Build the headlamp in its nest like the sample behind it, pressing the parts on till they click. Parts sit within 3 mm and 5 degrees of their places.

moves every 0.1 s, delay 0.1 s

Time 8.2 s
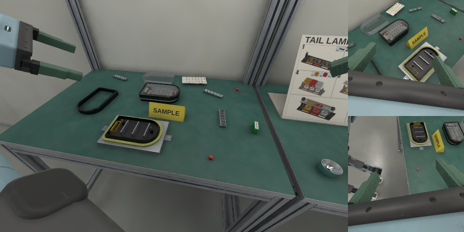C541 R552526285427562529518477596110e620544221 L442537343566555551546524414110e363560279 E532541

hold
R500498500 L500498500
R500495499e499497501 L500495500e502498503
R499490499e497492501 L500490499e502495504
R499485500e497487501 L500485499e502490503
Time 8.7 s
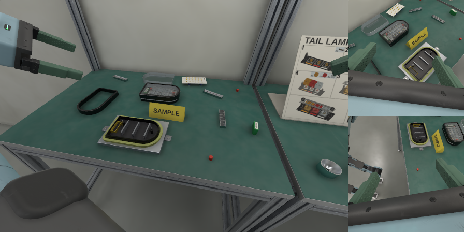C541 R552525285427562529518477596110e620544222 L442537343566555551546524414110e364561281 E532541

R500481500e496483501 L500481500e502486503
R500477500e496480500 L500477500e502482504
R500474500e496477501 L499474500500500500500e502479505
R500473500e496477501 L499473500e502479505
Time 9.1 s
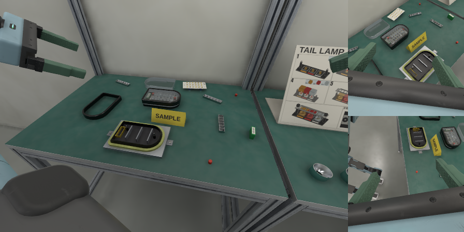C541 R554524287427562529518477596110e620545224 L443536345566555551546524414110e366563285 E532541

R500475500501500500500e496477501 L500475500e501479504
R500478500e497479499 L500477500e501480502
R500479500e497479499 L500479500501500500500e500481501
R500480500e497479499 L500480500e500482500
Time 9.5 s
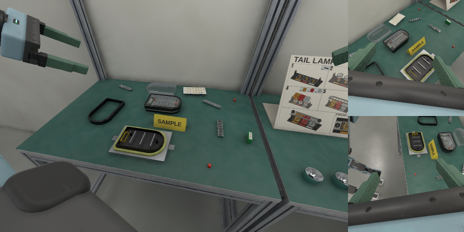C541 R555523289427562529518476595110e620546226 L444535347567555551546524414110e368564288 E532541

R500480500500500499500e497479499 L500480500e500481501
R500479499e497479499 L500479500e500481501
R500478499e497479499 L500478500e501480501
R500477500e497478498 L500477500e500479501
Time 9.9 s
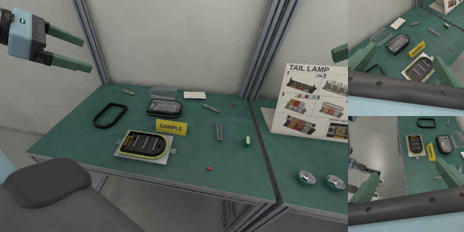C541 R556523291428562529518476595110e620546228 L446535349567554551546525415110e369565291 E532541

R499479500e497479498 L500479499e500480500
R499479500e497479498 L500479499e500480499
R499478500e496477497 L499478500e499479499
R500478499e496477496 L499478500e499479498
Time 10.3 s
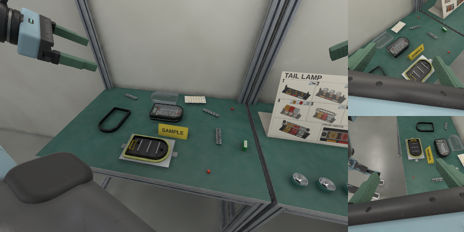C541 R558524294427562529518476595110e620547231 L448535352567554551546525415110e372566294 E532541

R500478499e496477495 L500478500500500499500e499478498
R500478499501500500500e495477495 L500478499e499478497
R500480500e494477495 L500479499e499477497
R500479500e493476494 L500479500e498476497
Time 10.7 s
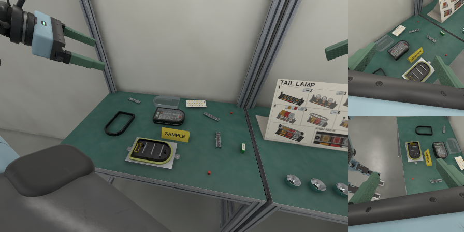C541 R561525298427562530518475595110e622548233 L451537357567553551546524415110e374567298 E532541

R500481500e492477494 L500481501e498476496
R500483501e491478493 L500483500e497477495
R500486501499500500500e490480492 L500485500500500501500e497478494
R501492502e490486494 L501492502e497482495
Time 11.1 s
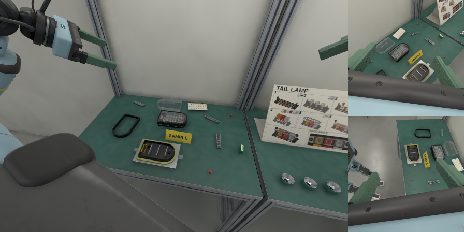C541 R566529307427562529518476595110e622548239 L456541366567554551546524415110e378568305 E532541

R502498503499500500500e493494497 L501497502499500501500e499490498
R502503503499500501500e497502501 L501503502
hold
hold
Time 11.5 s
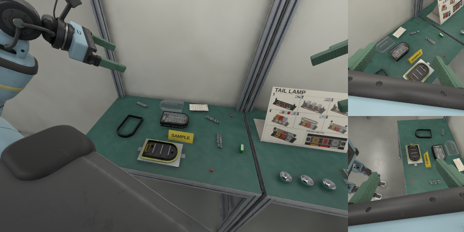C541 R569533311427562528518477596110e622551241 L458544370566555550546524414110e380568307 E532541

R499496498
hold
B501500501
R500499500 B504501507
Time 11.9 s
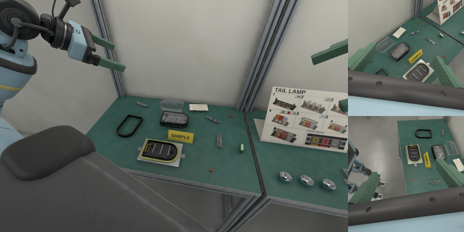C541 R569532311427562529518477596110e622550241 L458544369566555551546524414110e380568307 E532541

B510501516
B518502527
B525503537
B530505546
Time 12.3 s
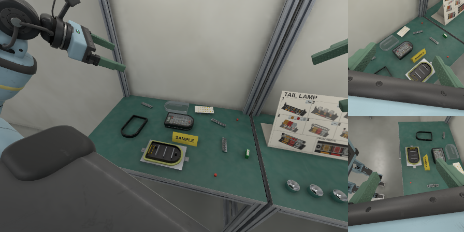C540 R569532311427562529518476596110e622550238 L458543369566555551546524414110e381568308 E532541

B535506554
B540507561
B544507568
B546508573
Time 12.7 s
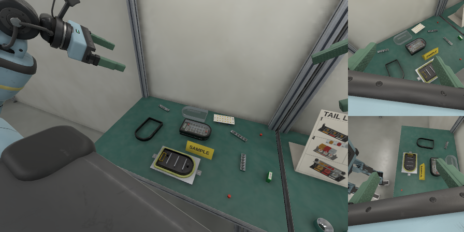C541 R569532311427562529518477596110e622550236 L458543369567555551546524414110e381568308 E532541

B549509576
B550509578
B551509579
B551510579
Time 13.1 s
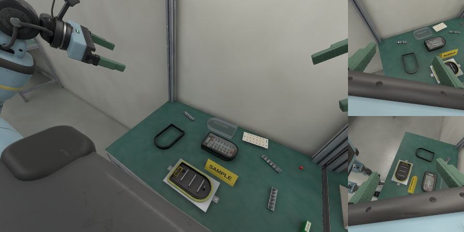C541 R569532311427562529518477596110e621550234 L458543369567555551546524414110e381568308 E532541

B549509577
B547509574
B544508569
B541507563
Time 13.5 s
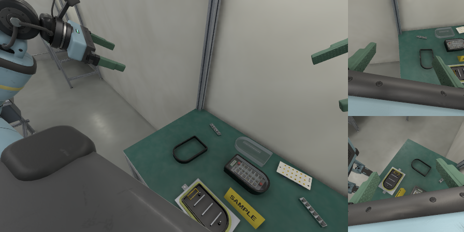C541 R569532311427562528518477596110e622550241 L458543369567555551546524414110e380568307 E532541

B536506556
B531505548
B525503539
B519502530
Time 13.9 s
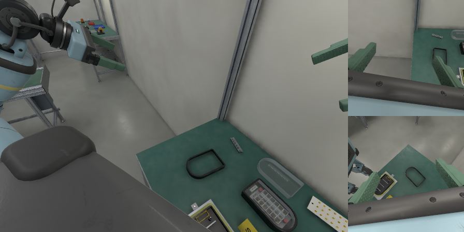C541 R569532311427562528518477596110e622550240 L458543369567555551546524414110e380568306 E532541

B512502520
B506501509
hold
hold
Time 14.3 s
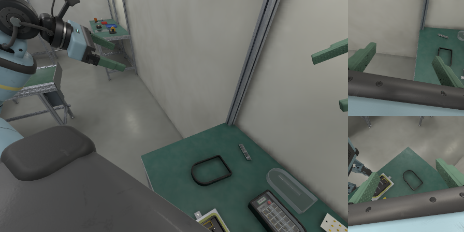C541 R569532311427562529518477596110e622550241 L458543369567555551546524414110e380568307 E532541

hold
hold
hold
E496501
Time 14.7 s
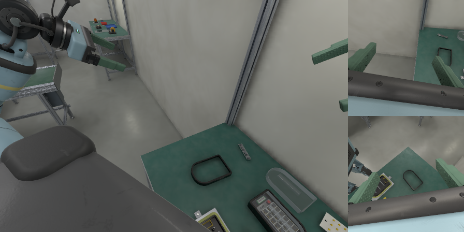C541 R569532311427562529518477596110e622550241 L458543369566555551546524414110e380568307 E532541

E476504
E445508
E414513
E397516
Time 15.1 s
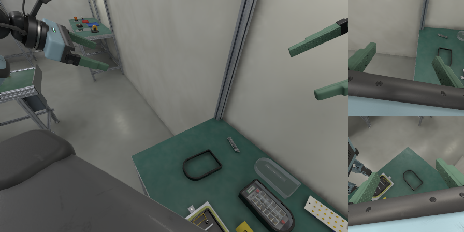C542 R553531322423562515500477597110e618550263 L433543359556555562561524424110e368567283 E521543

E402515
E427511
hold
hold
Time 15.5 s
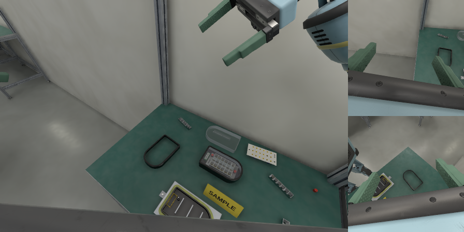C545 R519530334422562488468477592110e601549300 L395542330532555577582524449110e358566237 E502546

hold
hold
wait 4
R500500501501500500500
R499501503502500500500
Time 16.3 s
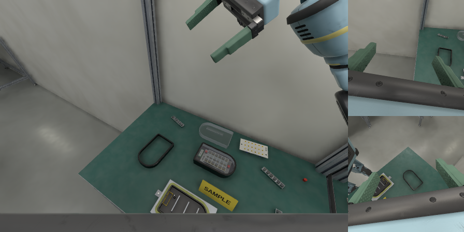C546 R516530335423562486464477590110e598548304 L391542326529555578584524452110e358566231 E500546

R498501505504500501500
R496502507506501501500
R496502510508501501500
R496503512510500501500e502499499
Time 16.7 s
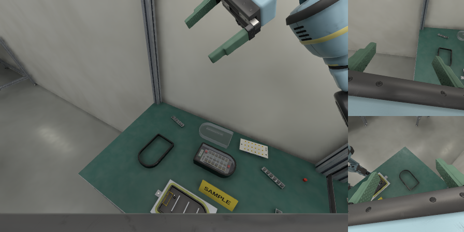C546 R515531337422562490465471589110e598549304 L391542326529555578584524452110e358566231 E500546

R495503514512500502500e503499499
R495503516514501501500e502500499
R495503518516501501500e501501499
R494502520518500501500e502500499
